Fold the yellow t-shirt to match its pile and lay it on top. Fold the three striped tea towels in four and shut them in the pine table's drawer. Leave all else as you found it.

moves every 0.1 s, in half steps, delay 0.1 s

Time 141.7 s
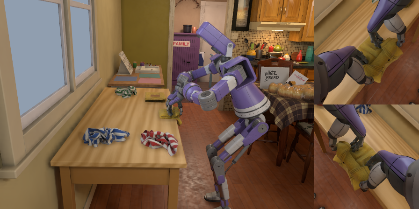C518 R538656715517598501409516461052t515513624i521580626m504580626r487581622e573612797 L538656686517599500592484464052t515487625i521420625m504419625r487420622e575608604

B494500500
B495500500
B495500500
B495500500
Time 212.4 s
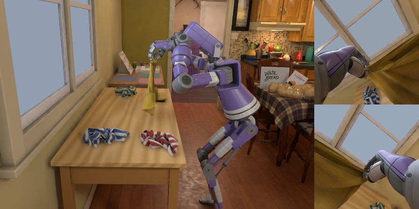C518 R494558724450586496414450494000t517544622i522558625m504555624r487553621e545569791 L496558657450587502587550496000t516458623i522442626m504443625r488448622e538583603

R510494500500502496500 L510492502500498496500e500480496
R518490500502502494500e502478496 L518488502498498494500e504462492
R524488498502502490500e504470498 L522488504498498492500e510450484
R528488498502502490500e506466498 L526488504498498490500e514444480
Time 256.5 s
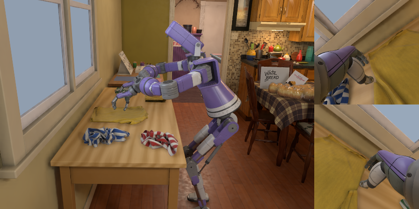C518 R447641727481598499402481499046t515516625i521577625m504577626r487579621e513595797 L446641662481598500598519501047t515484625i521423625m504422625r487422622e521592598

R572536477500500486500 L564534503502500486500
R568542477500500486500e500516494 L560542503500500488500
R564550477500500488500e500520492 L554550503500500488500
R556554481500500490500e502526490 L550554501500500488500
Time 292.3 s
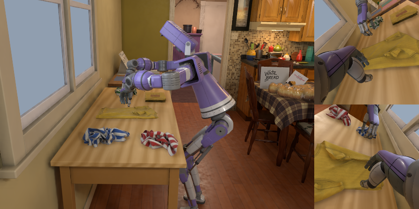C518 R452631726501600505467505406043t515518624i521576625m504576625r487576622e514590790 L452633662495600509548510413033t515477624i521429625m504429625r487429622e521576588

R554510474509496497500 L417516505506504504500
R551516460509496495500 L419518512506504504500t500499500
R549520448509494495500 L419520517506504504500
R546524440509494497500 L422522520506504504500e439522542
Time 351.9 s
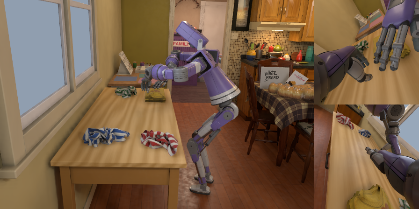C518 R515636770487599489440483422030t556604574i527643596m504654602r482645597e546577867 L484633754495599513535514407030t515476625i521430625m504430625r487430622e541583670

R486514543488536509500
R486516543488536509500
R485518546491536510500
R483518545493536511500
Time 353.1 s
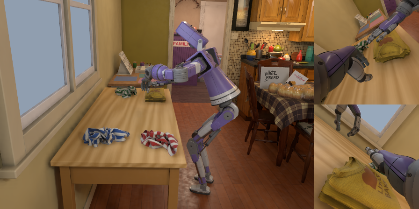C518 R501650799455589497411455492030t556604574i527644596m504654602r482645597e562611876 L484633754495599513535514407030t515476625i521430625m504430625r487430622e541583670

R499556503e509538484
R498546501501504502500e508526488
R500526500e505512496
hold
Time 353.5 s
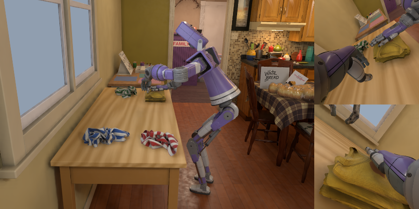C518 R500660800453588500412453499030t556604574i527644596m504654602r482645597e564617873 L484633754495599513535514407030t515476625i521430625m504430625r487430622e541583670

hold
hold
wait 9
R500504500
R500506500
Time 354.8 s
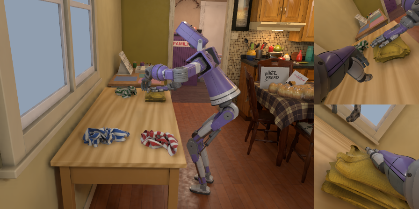C518 R501660800453588500412453498030t556604574i527644596m504654602r482645597e564617874 L484633754495599513535514407030t515476625i521430625m504430625r487430622e541584670

R500510500
R499510498
R499512498
R500512500
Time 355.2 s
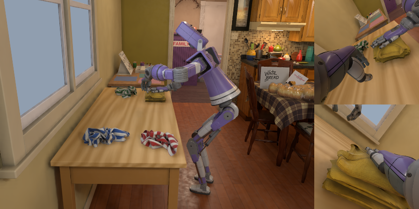C518 R501662800453588500412453498030t556604574i527644596m504654602r482645597e564618873 L484633754495599513535514407030t515476625i521430625m504430625r487430622e541584670

R500514500
R498512501
R500512500
R500512500
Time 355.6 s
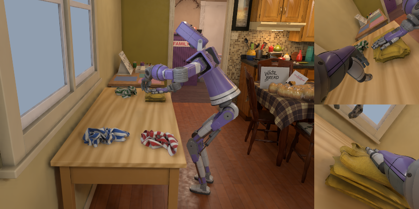C518 R500665800453588500412453498030t556604574i527644596m504654602r482645597e565619873 L484633754495599513535514407030t515476625i521430625m504430625r487430622e541584670

R500514500
R500514500
R500514500t499500501
R500514500
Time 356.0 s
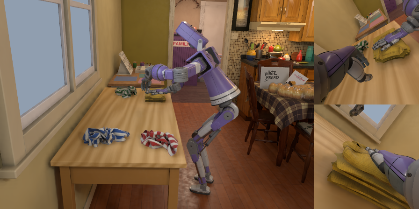C518 R500667800453588500412453499030t556604574i527644596m504654602r482645597e566620872 L484633754495599513535514407030t515476625i521430625m504430625r487430622e541584670

R500516500t500499501e499500496
R500520500t501499501i500499501r501500500
R500500500500500500500t501499501m500499500
Rr501499501
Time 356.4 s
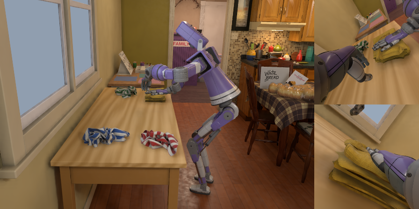C518 R500668800452588499412452499029t554605574i527644596m504654602r482645597e566620872 L484633754495599513535514407030t515476625i521430625m504430625r487430622e541583670

Ri500499501
R500504500502500499500t501499501i500500501
hold
hold
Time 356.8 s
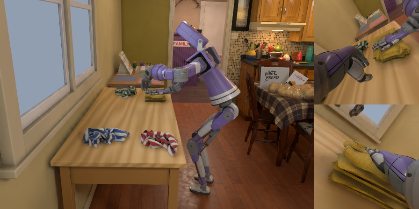C518 R500667800452588499412452499029t555604575i527644596m504653602r483645597e566620872 L484633754495599513535514407030t515476625i521430625m504430625r487430622e541583670

hold
R501488502i501500500r499500500
R501470502502500499500t501499500i500499501
R499446503504500499500i500499500
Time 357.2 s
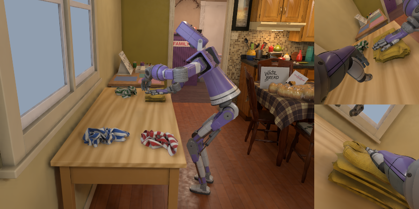C518 R501666800453588499412453499030t556604575i527644597m504653602r482645597e565619873 L484633754495599513535514407030t515476625i521430625m504430625r487430622e541583670

R499428503503500497500i500500499
R499420509502500495500t500501500i500501499e483458517
R497418514499500492500e482448521
R494424524500500489500e488444526
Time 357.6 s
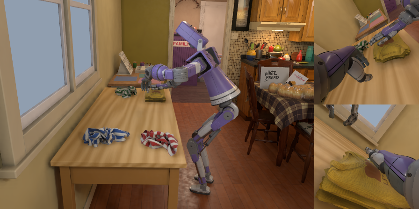C518 R500651801455589500411455498030t556603575i527644596m504653602r482645597e562611876 L484633754495599513535514407030t515476625i521430625m504430625r487430622e541584670

R490428536500500489500e497442531
R489434545500500489500
R487438552500500489500
R485444557500500489500
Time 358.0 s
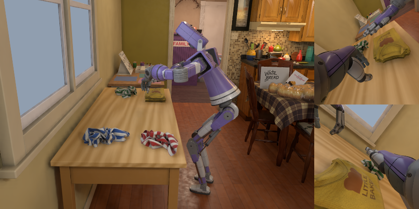C518 R499637809462593500407462498030t556604575i527644597m504653602r482645597e563600883 L484633754495599513535514407030t515476625i521430625m504430625r487430622e541584670

R482450562500500489500
R482454566500500489500e531446538
R483460568501500491500
R481462571499502492500
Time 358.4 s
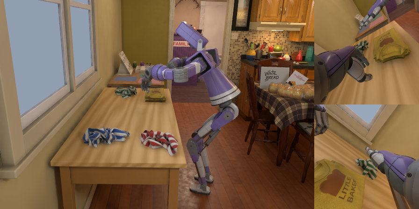C518 R496628820468595500405469498030t556604575i527644597m504653602r482645597e568592889 L484633754495599513535514407030t515476625i521430625m504430625r487430622e541584669

R483470570499502492500
R484474559500500494500
R489484545500500496500
R494492524
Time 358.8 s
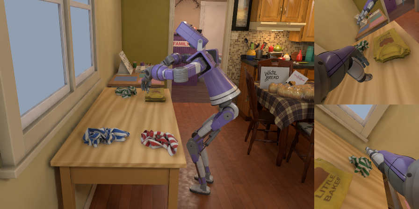C518 R493621835474597500403474498030t556604575i527644597m504653602r482645597e576585895 L484633754495599513535514407030t515476625i521430625m504430625r487430622e541584670

hold
R500500500
R500500500
Ri500499500
Rt510492504i499495506m500498503r501500500
Rt523467520i497484515m500487512r502495506
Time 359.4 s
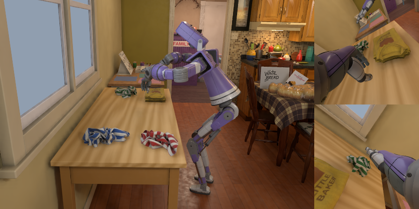C518 R492621837474597500403474498029t556604575i527643597m504653602r482645597e576585896 L484633754495599513535514407030t515476625i521430625m504430625r487430622e541584670

Rt514438538i495473522m500476518r503486512
Rt481414545i496473519m499462519r504470521
Rt441413531i497481511m500466512r503476516
Rt445442513i499486506r502483509
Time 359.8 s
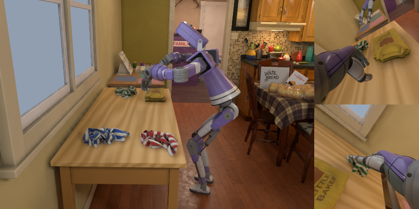C518 R492621837474597500403474499061t573548611i522619618m504629620r485630610e576585896 L484633754495599513535514407030t515476625i521430625m504430625r487430622e541584670

Rt465469499r501488505
Rr501491503
Rt495495499
hold
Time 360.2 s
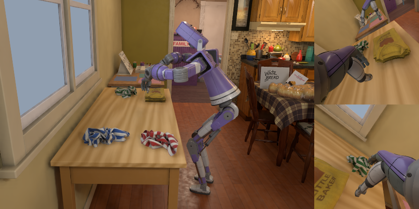C518 R492621837475597500403475498096t517489623i521606624m504607625r487608621e576585896 L484633754495599513535514407030t515476625i521430625m504430625r487430622e541584670

hold
R489502498499500498500t499503501i500497501m500499500r500497500 L501498497500498500500
R476506498500500496500t500506502i500493502m500496501 L504496494500494500500
R460510496500500496500t500507501m500494500r500495500e470494483 L507494489500490500500
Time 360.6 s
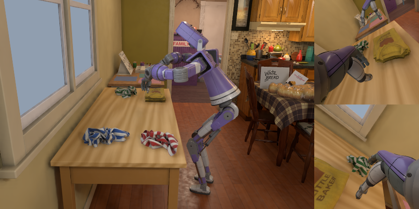C518 R491621836475597500403475499096t515489623i521604624m504606625r487605622e574585895 L484633754495599513536514408030t515476625i521430625m504430625r487430622e542583669

R451514495500500494500t500507501i500493501m500492501r500493500 L508494486497488499500t500501500i500499500m500499500r500499500
R447516494500500494500t500505500i500495500m500490500r500490500 L507492485497486499500
R449520495500500494500t500507500i500494500m500493500r500494500 L509492484497486499500
R454522496500500494500t500509500m500491500r500492500 L510492481499486498500
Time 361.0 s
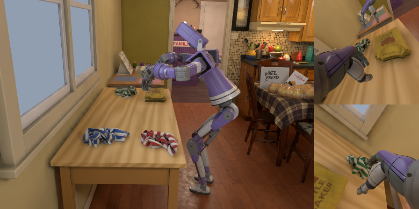C518 R481624835480598500402480498083t515497625i521595626m504596626r488596622e567585890 L485631751495599511544513411032t514476625i521430625m504430626r487429622e545580667

R456524495500500494500t500506500i500494500r500493500 L510490481500486500500
R456526495500500494500t500508500i500490500m499490500r500489500 L510490481498486501500
R460528496500500494500i500489500m499494500r500494500 L510490481497486499500
R462530495500500494500t500510500i500489500m500490500r500491500 L510490481497486499500
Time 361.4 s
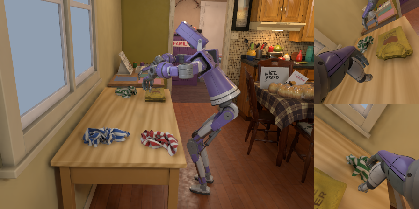C518 R473628835484599500401484498068t515505625i521588626m504588626r488588622e562586885 L487630747494599510552512415032t514476625i521429625m504429626r487429622e549576665

R462534495500500494500t500502500i499500500m500499500r500495500 L511488479499484498500t501501500i500499500m500499500r500499500
R461542493500500494500t500508499i500498499m500497499r500494500e470510466 L514486474500480500500
R459552494500500494500t500502500i500496500m500496500e469514462 L516484468500476500500t500502500
R461558493500500496500t500507500i500492500m500491500r500495500e473520461 L517484466500476500500t500501500
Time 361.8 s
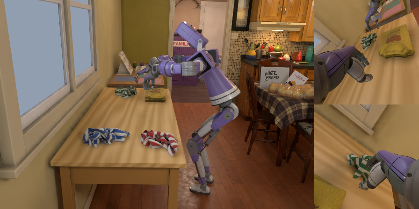C518 R464637833490600500400490498052t515514624i521581625m504582625r488579622e554589877 L490627742493599508563511423034t515477625i521429625m504429626r487428622e557570663

R466564494500500496500t500506500i500493500m500489500r500495500 L517484466500476500500t500501500r500499500
R477566496500500496500t500504500i500495500m500495500r500495500 L518484468500476500500
R487568499500500496500t500504500i500495500m500495500r500495500 L519484470500476500500
R494556500t500503500r500496500 L514486475500480500500
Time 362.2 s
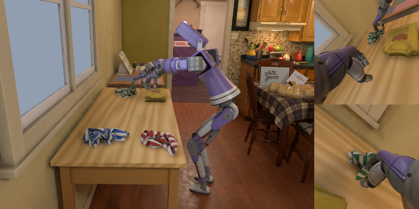C518 R458651832495600500400495498038t515520624i521573625m504572625r488574622e550595870 L493624735492599507576511436035t515478624i521429625m504428626r487427622e566562662

R498542501t500504500m500498500 L508490482500486500500
R499522498i500498500m500499500r500495500 L505496490499492498500
R500508500t500508498i500495499m500497499r500493500
Rt500501500i500499500m500499500r500499500
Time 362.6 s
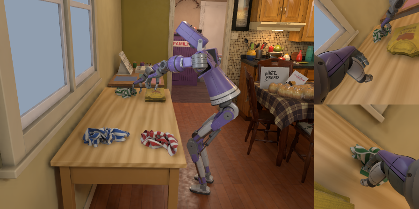C518 R458658832495600500400495498031t515523624i521569625m504569625r488568622e550598868 L495622732492599506581510443035t515478624i521429625m504428626r487427622e569560662

Ri500501500m500501500r500503500
hold
hold
R500504500
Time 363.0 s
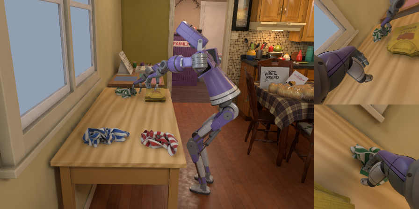C518 R458658832495600500400495498030t515524624i521569625m504569625r488569622e550598868 L495622732492599506581510443035t515478624i521429625m504428626r487427622e569560662

R500514500
R500522500
R500528500
R500526500
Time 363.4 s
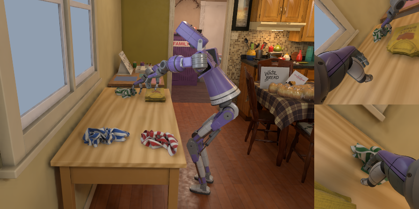C518 R458660832495600500400495498030t515524624i521569625m504570625r488570622e550599868 L495622732492599506581510443035t515478624i521429625m504428626r487427622e569560662

R500520500
R500514500
R500512500
R500510500r500498500
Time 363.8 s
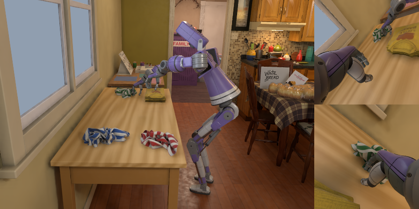C518 R458662832495600500400495498030t515524624i521569625m504569625r488570622e550601867 L496622732492599506581510443035t515478624i521429625m504428626r487427622e569560662

R498508501t500505499i500497499m500499499r500494500
Rt501510498i500494499m500497499
R496506500t501516496i500492498m500496499
Rt501511498i500496499m500498500
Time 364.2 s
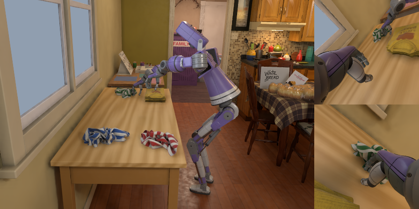C518 R458662832495600500400495498026t515526624i521566625m504568624r488565622e550601867 L495622732492599506581510443035t515478624i521429625m504428626r487427622e569560662

R496504500t501510498i500495499m500497500r500498500
R496500500t500502500i500498500
R496500500t500505499i500496500m500497500r500498500
Rt500501500i500498500r500497500
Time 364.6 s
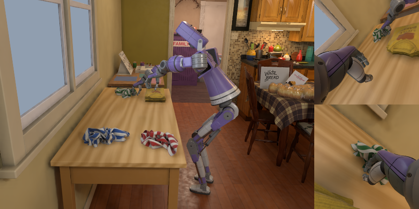C518 R457663832495600500400495498008t516539621i521560623m504564624r488562622e549601866 L495622732492599506581510443035t515478624i521429625m504428626r487427622e569560662

R496500501t499490503i500505502m500502501r500499500
R496500501t499494504i500501502m500498502r500496500
R496500500t499496503
Rt499500501i500496500m500496500r500495500
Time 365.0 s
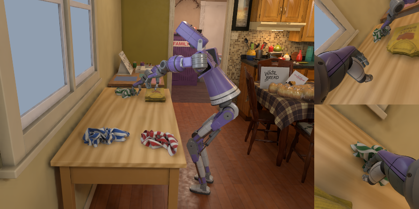C518 R456663832495600500400495498012t516536624i521561626m504563625r488559622e549601865 L495622732492599506581510443035t515478624i521429625m504428626r487427622e569560662

R498504501t499503501i500494500m500494500r500495500
R496504501t500504500i500494500m500494500r500495500
Rt500505500i500495500m500495500r500495500
R498506501t500507499i500494499m500494499r500495500
